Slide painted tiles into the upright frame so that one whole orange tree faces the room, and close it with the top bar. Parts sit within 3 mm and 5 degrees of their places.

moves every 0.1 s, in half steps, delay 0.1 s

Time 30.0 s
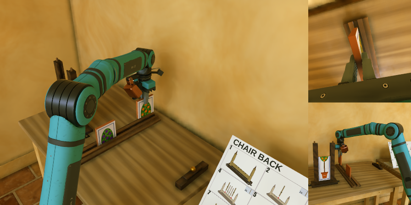C533 R491693553500600500560500420012

R414386490500548500500
R414388492499548502500
R412388491502548501500
R411390491502548501500
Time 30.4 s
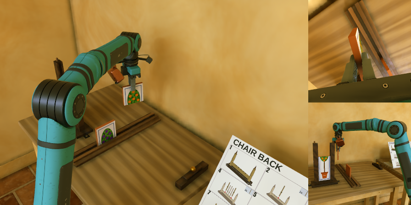C533 R476674552500600500536499407012

R408392490502548501500
R408392489500550500500
R408394492500550502500
R407396490500550500500
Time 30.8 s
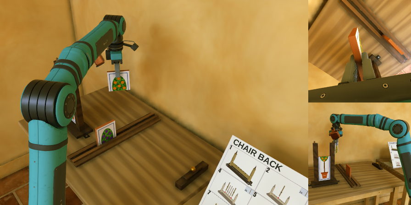C533 R460656551501600500506500400012

R402396490500550500500
R399400489500552500500
R398402489500552500500
R396406489502554502500
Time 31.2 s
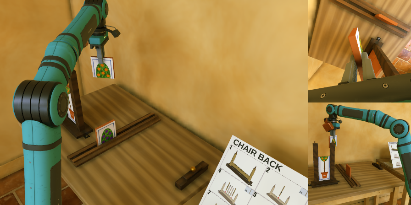C533 R443639549501600499476500403012

R390412489502554501500
R386418488501556502500
R383434488500556500500
R383450490500554500500
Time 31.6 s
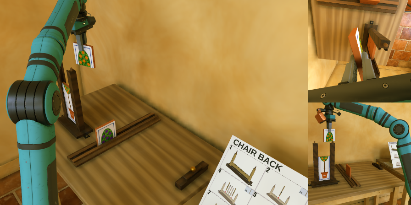C533 R424624548500600500445500416012

R400474490500544500500
R424490491500532500500
R456500492500518500500
hold
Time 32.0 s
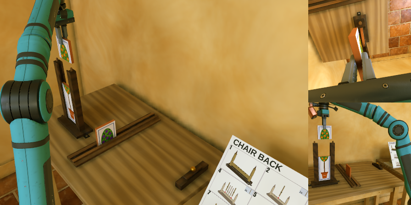C533 R409620547501600500427500432012

hold
hold
R501514496
R501532496
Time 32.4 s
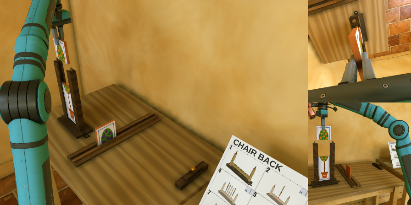C533 R406620547501600500425500434012

R501542496
R500540497
R500544497
R500556497
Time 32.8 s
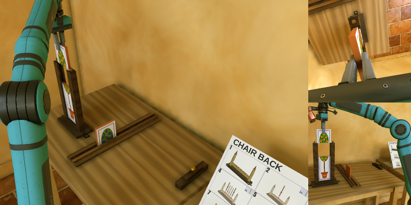C533 R406627547501600500425500434012

R501576496
R501590496
R500586497
R500572497
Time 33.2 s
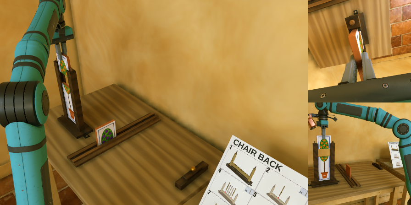C533 R407642546500600500425500434012

R500550497
R500536497502500501533
R500518497
hold
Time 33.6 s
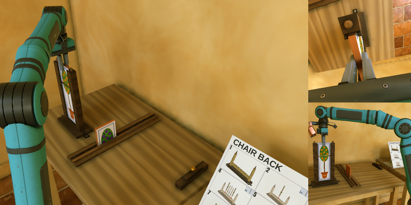C533 R407651547500600500425500434026

hold
hold
hold
R498472496
R501444496
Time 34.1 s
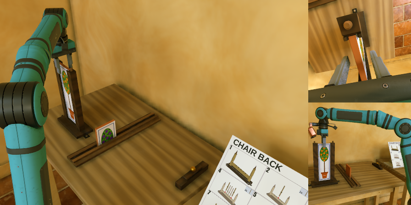C533 R407651546500600500425500434045

R509410489500504500500
R527394481500508500500
R554400462500518500500
R582420446500526500503
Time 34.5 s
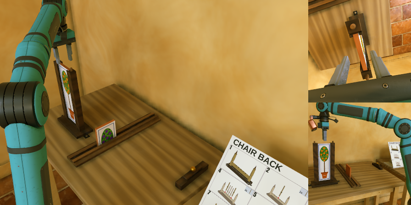C533 R410635544500600500422500437045

R602454433500534500500
R609480429500536500500
R609510428501536498500
R608532429499536497500
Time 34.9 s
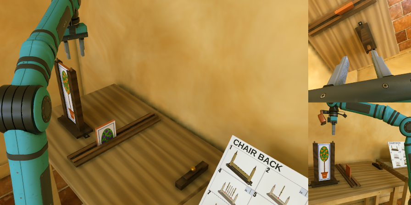C533 R429630533499600500411499455048

R604550432499534497500
R602560433500532500503
R599566435500532500500
R599568435500530500500
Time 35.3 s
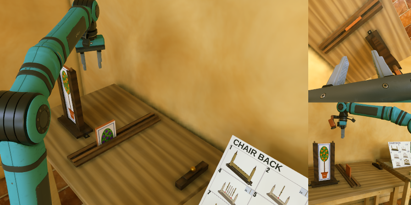C533 R447640521499600500404499474051

R597568435501532498500
R596566437500530498500
R596566436500532498500
R599566436500530498503
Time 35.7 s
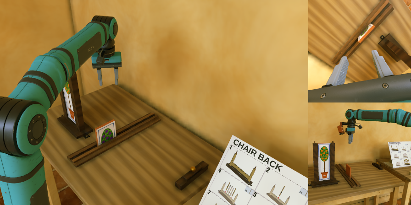C533 R464653511499600500400500492051

R599568435500532498500
R598568435500530498500
R597568436500532500500
R598566435500530500500
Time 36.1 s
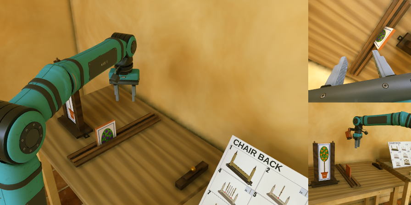C533 R479664501500600500400500509054

R598566437500532500500
R599568437500530498504
R599568436500532498500
R599568437499530498500
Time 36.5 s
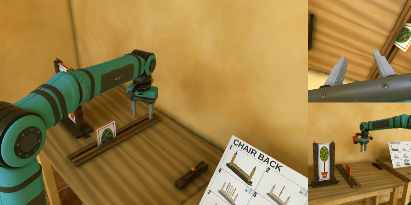C533 R498677489499600500405499530058

R597568436499532498500
R599568438499532498500
R597568437499532498500
R598566437499530498503
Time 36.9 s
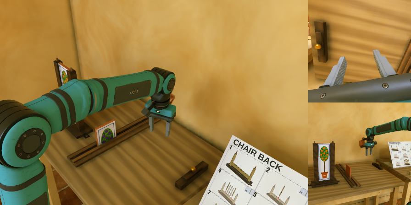C533 R515690479499600500412499548058

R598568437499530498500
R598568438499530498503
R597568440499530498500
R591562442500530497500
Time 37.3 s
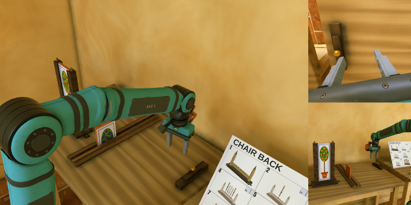C533 R532702468500600500423500563062

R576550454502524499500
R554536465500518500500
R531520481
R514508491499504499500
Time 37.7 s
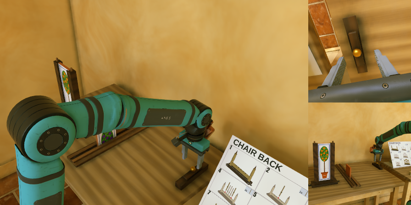C533 R543710461499600500431499572062

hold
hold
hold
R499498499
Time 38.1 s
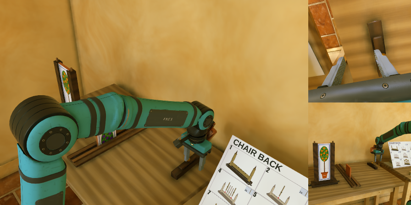C533 R544710461500600500431500573062

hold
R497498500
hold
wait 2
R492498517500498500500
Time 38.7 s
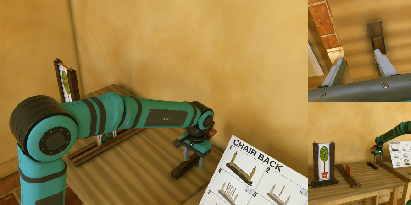C533 R544710461500600500431500573062

R487498537
R479500563500496500500
R477506573500494500500
R481530563
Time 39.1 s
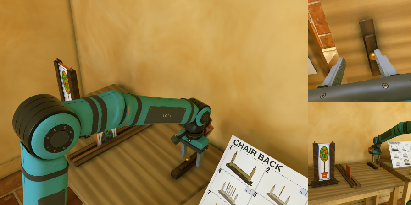C533 R541710468500600500430500572062

R487554538
R494568514
R497566503
R500552500
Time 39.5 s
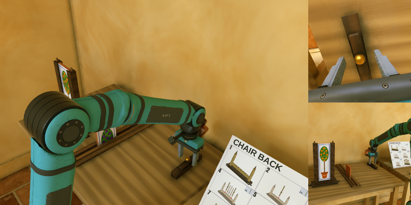C533 R539721475500600500429500570062

R499542499
R499524499
R499510499
hold
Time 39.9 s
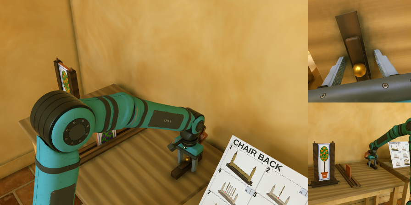C533 R539727475500600500429500570062

R500498497500500500460
R500498497500500500460
R499498499500500500460
R500498500500500500465
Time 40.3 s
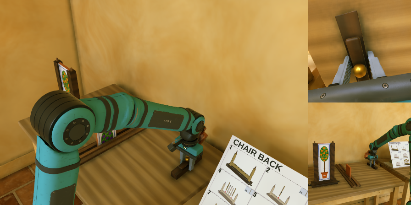C533 R539727475500600500429500570032

hold
hold
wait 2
R497472500
R491448503501496499500
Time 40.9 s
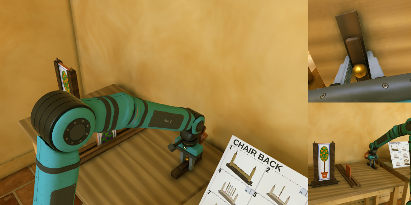C533 R540727475500600500429500570032

R469420514501490499500
R443412528500480500500
R421410541500474500500
R411412547500470500500
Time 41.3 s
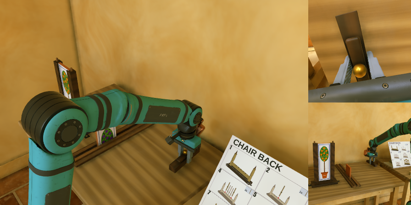C533 R535716477500600500425500566032

R405412548501468502500
R404412548501468502500
R405414549501468502500
R406412549500468500500
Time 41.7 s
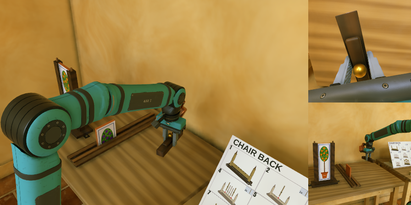C533 R518700487501600500413500549032

R405414548500468500500
R406412549501468502500
R405414548501468502500
R407414548501468502500
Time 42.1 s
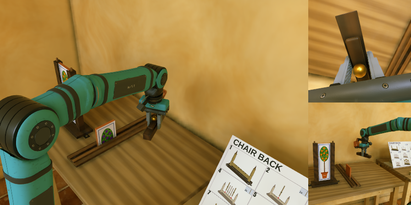C533 R503687494501600500406501534032

R406414548501468502500
R405412549500468502500
R406412549500468502500
R406412549500468500500
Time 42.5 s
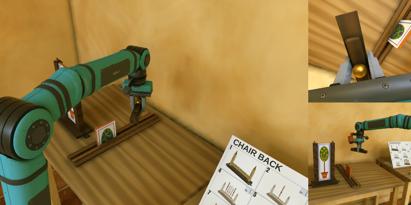C533 R485670504500600500401500513032

R406414548500470500500
R404414547500468500500
R404414549500468502500
R406414548500468502500
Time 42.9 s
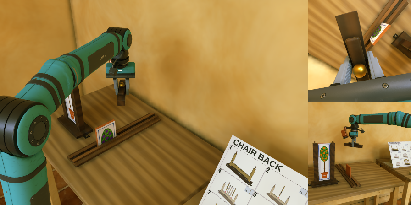C533 R469656513501600500400501493032

R407414550500468502500
R404418549500468500500
R399424552500468500500
R394436555500468500500
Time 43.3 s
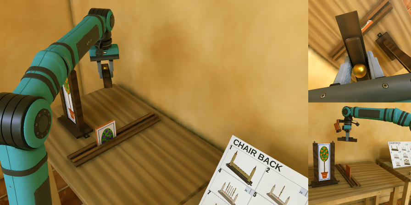C533 R452641522501600500403501474032

R389450557501466502500
R387466558501466503500
R383482559501466503500
R381496559500466500500
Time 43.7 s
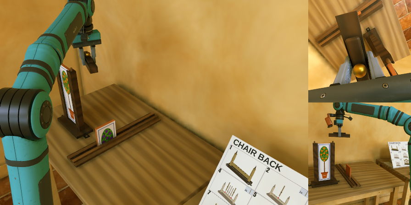C533 R433633532500600500411500455032

R385508559500468500500
R391516556500470500500
R411514546501476503500
R433510533502482501500
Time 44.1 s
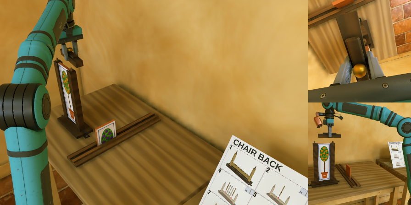C533 R416635541501600500420500441032

R462504516502490501500
hold
hold
R500496497
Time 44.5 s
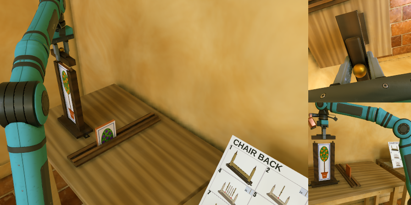C533 R407637546500600500425500434032

hold
R500498497
R500508497
R501518496
R501524496
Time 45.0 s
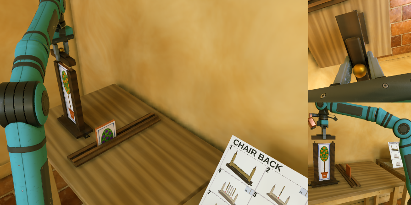C533 R407638546500600500425500434032

R500524494
R498526496
R498524496
R500518497
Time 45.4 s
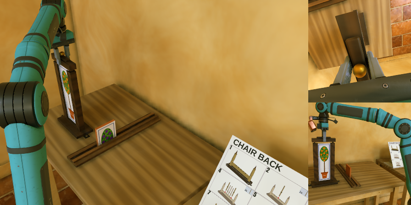C533 R407643546500600500425500434032

hold
hold
R498500499500500500534
R498496499
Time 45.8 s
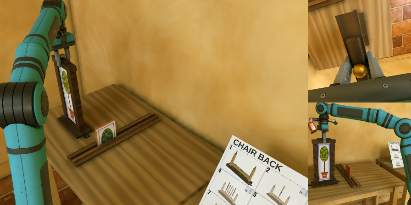C533 R407644546500600500425500434032

R498480499
R500460497
R501442496
R500430494500500500503
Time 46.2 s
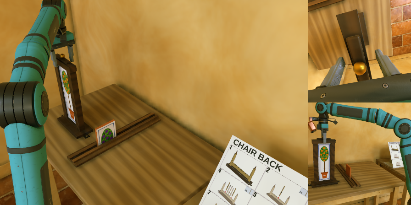C533 R407641546500600500425500434066

R492414491
R482408481500500500508
R461426463
R444454448500500500503
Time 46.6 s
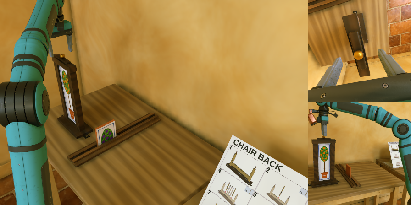C533 R405627544500600500425500434077

R443478447
R455490458
R476496476
hold
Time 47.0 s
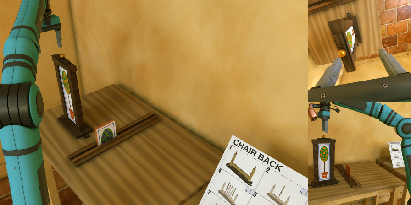C533 R396623537500600500425500434080

R497496495
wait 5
R501496496
hold
hold
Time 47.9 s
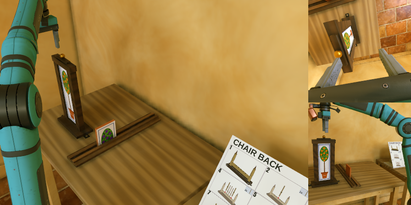C533 R396623536500600500425500434080

hold
hold
hold
hold
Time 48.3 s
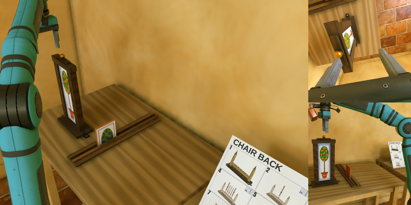C533 R396623536500600500425500434080

hold
hold
hold
hold
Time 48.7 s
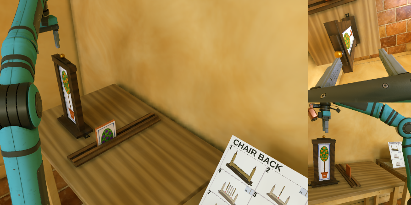C533 R396623536500600500425500434080

hold
hold
hold
hold
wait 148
done
